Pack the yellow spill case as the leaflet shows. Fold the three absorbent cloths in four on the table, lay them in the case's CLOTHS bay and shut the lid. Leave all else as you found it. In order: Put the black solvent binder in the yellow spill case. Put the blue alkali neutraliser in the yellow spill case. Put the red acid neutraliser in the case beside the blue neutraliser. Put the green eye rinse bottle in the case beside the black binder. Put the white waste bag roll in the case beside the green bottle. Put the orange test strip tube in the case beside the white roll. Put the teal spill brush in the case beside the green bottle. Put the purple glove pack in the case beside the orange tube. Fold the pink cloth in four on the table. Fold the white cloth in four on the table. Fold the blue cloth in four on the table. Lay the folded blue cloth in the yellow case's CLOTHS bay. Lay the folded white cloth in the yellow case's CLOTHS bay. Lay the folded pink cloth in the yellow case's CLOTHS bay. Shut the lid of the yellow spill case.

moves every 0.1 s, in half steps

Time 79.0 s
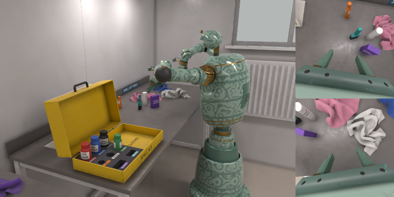C516 R562613773475597508532500595070e628549818 L505614695458587528556500583071e519565607

R468502485500498500500 L471500514499500498497
R450504477500496500500 L453502518
R440504472500494500497 L442504523499502498500
R431504467500494500500 L437502525499502498500
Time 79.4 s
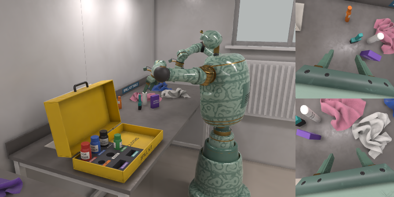C516 R552613768475597508529500596067e618549813 L496615698460587527556500583068e517565611

R429504466500494500500 L435502525499502498497
R426504465501494502500 L434502528499502498500
R426504465499494503500 L434502528499500498500
R427504466499494503500 L434502528499500498500
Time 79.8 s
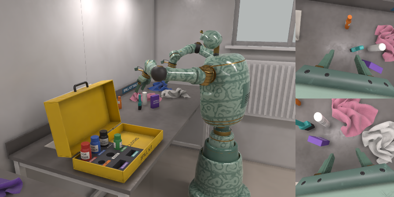C516 R536615761475597507525500597067e604550804 L481616704462589526557500582065e514566618

R427504466501494502497 L434502528497502499497
R427504466501494502497 L434502528497502499500
R427504466500494500500 L432502529499500498500e487498548
R429504468498494501500 L434504528499500498500
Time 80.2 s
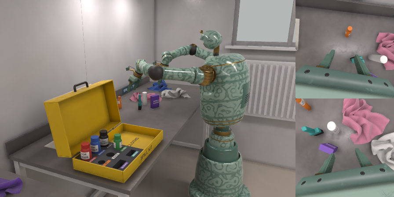C516 R520616754476597506521500598064e592553793 L467617711465590525557500582062e510566629

R433508471499494503500 L436508529499502498500
R436516480 L443518535
R444524488501498502500 L449526539
R455524494 L459532538
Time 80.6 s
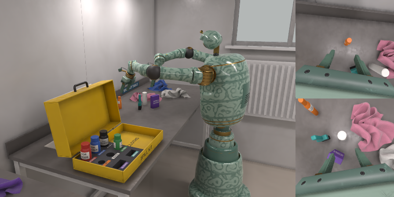C516 R506619749475597505518500598064e583558781 L454621718466591525558500581062e508569641

R465524499 L467532532
R475520501 L478526526
R484514502 L484518519
R492506501
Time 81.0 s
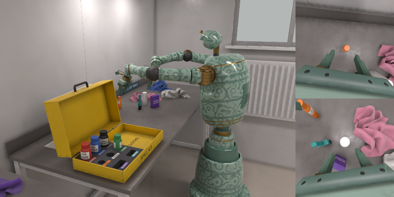C516 R500624749475597505518500598064e580562776 L448627724466591525558500581062e507573650

L499500503
hold
hold
hold
hold
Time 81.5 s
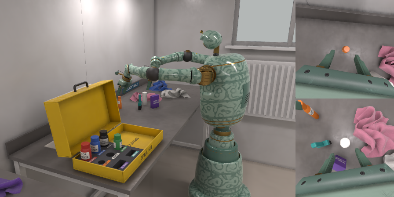C516 R500624749475597505518500598064e580563776 L448628725466591525558500581062e507573651

R501498502
L501498502
hold
hold
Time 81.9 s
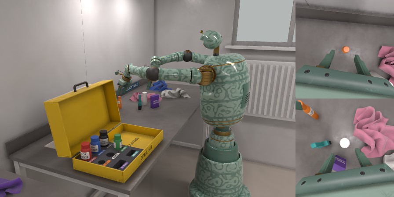C516 R500624750474597505518500598064e580563776 L448628725466591525558500581062e507573651

hold
R498508501 L501508502500500500497
R494518502 L497518503
R491530504 L494526507
R487536505500500500497 L492530507500500500497
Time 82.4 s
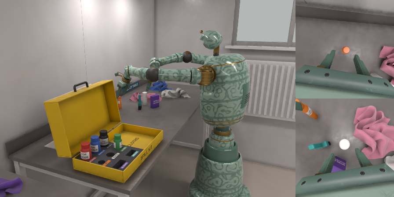C516 R499628750475597505518500598064e579565775 L447631726466591525558500581059e508575653

R487542505 L493536509
R484544504 L491538510
R484544504 L491538510
R485542506 L491536510501498502497
